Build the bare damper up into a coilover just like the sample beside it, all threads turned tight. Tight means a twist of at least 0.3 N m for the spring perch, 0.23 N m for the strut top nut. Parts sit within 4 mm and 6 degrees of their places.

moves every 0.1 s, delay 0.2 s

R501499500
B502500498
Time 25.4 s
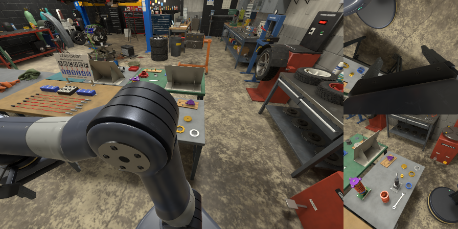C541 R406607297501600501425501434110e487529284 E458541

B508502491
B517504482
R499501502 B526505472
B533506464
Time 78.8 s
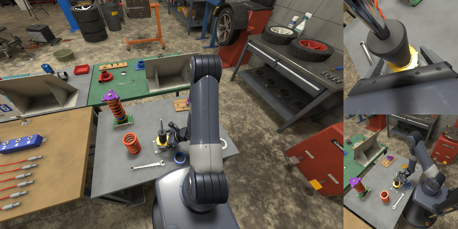C552 R482682346426567507510500600104e526558345 E484552

R501500497500464500500
R502500496500463500500
R502500496500464499500
R502500497500464499500
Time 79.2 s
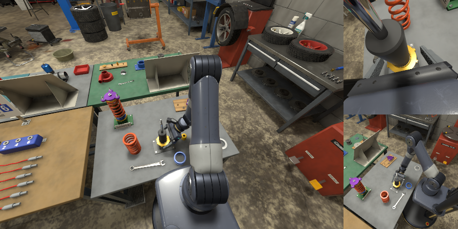C552 R483682346433567468457500590104e523560346 E484552

R502499498500466500500
R502500498499473500500
R502500498500481500468
R501500498500490500500
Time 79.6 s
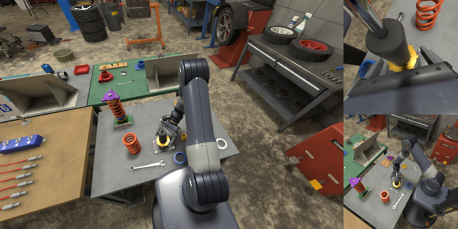C552 R484682345456567440419501559104e515564348 E484552

R500499499
hold
hold
hold
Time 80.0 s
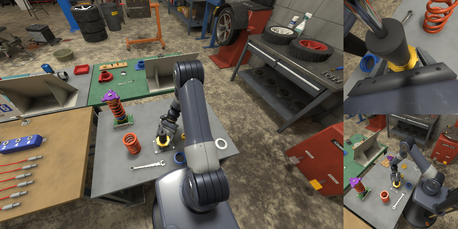C552 R484682345462567436414501552082e513565349 E484552

R501499500500501501500
R500499500500506501500
R500499500501513500500
R499499500501522500500
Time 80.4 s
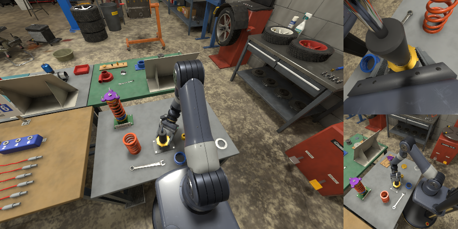C552 R484682345460567437416501555081e514565349 E484552

R499499501500529501500
R499499501500532501500
R499499501500532500500
R499499501500531500500
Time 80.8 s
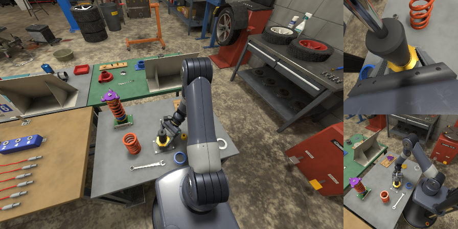C552 R483682345438567458445501583081e521561347 E484552

R499499501500531500500
R499499501500531500500
R499499501500530500500
R500499501500525500500
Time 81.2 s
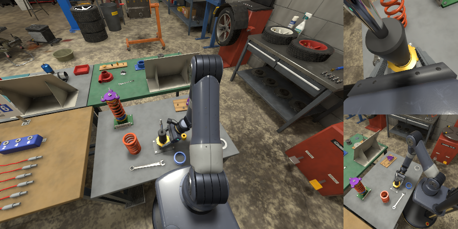C552 R483682346426567491489500599081e526558345 E484552

R500499500500517500500
R501499500500509501500
hold
R500499499
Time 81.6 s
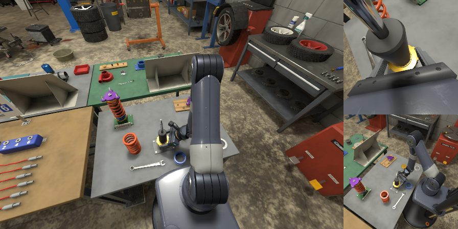C552 R483682346427567511515500599081e526558345 E484552

hold
R500499499499502500500
R500499499499506500500
R501499499500510500500
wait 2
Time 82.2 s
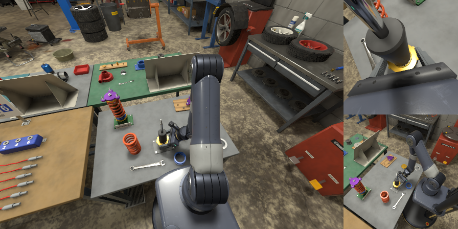C552 R483682346427567515519500598081e525558345 E484552

hold
R501499499499504500500
R501499499499507500500
R500499499500508500500
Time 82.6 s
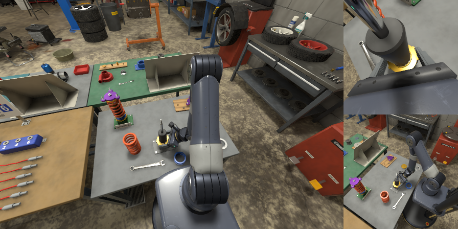C552 R483682347428567518524500597081e525558345 E484552

R500499499500500500500
R501499499
hold
hold
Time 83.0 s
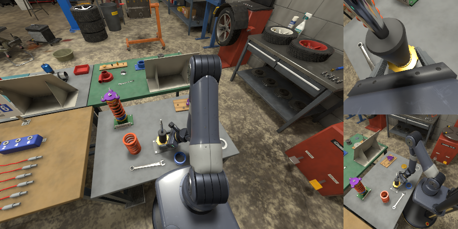C552 R483682347429567519526500597081e524558345 E484552

hold
R500499499500499500521
hold
hold
R501500500
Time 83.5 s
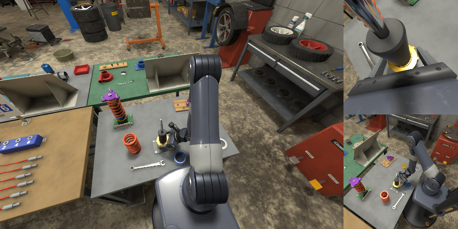C552 R483682346429567519525500597096e524558345 E484552

R502500500
R508497498
R516493495
R526490492500498500500
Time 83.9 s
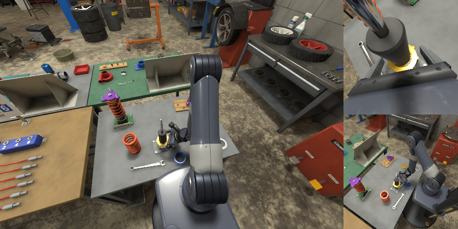C552 R484681346429567519525500597102e526558345 E484552

R533489489500495500491
R534491486500487500500
R530496483500477500500
R525502482500471500500
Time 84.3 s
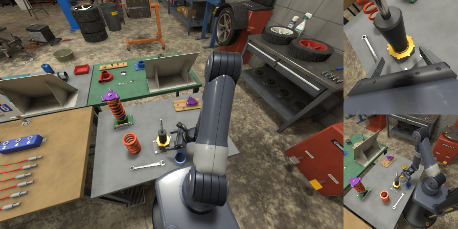C552 R497677342427567512516500599093e540553340 E484552

R521505481500468500500
R518507482499467500500
R518507482499466500500
R518507482500467500500
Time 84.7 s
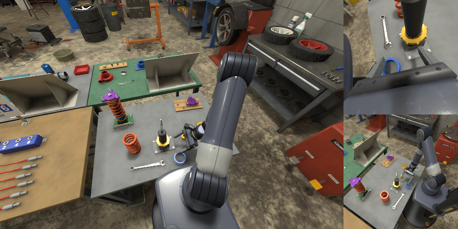C552 R506679334429567479471499596093e546555340 E484552

R518506484500469499500
R515505487500473499500
R511504491500480500500
R506502494500490500500
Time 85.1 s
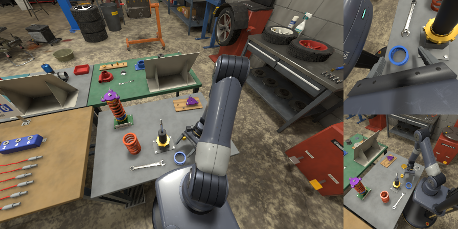C552 R514681327445567450432500574093e543558343 E484552

R502500498500497500500
hold
hold
R496507495
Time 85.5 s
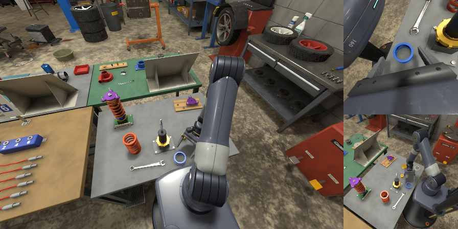C552 R516682326450567445426499567093e542559344 E484552

R491515490
R487522488
R487525488
R492523492
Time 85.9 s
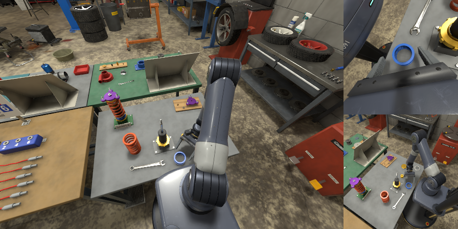C552 R512688323450567445426499567093e540564348 E484552

R498516497
R500508499
hold
R500500500
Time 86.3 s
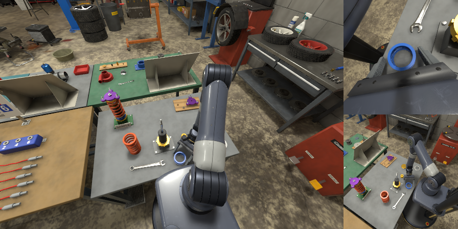C552 R510695321450567445426499567093e539571353 E484552

R500500500500500499472
hold
hold
hold
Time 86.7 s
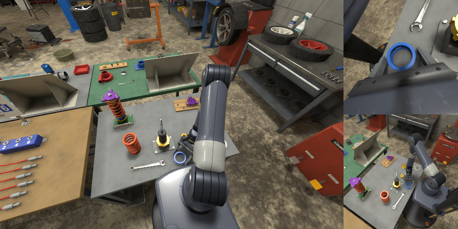C552 R510695321450567445426500567078e539571353 E484552

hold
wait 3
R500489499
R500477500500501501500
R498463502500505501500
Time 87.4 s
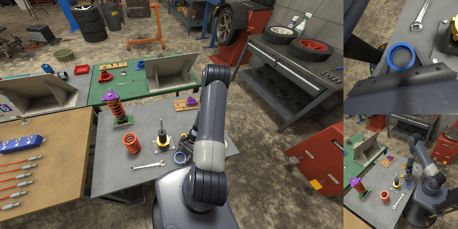C552 R510695321450567445426500567073e539569352 E484552

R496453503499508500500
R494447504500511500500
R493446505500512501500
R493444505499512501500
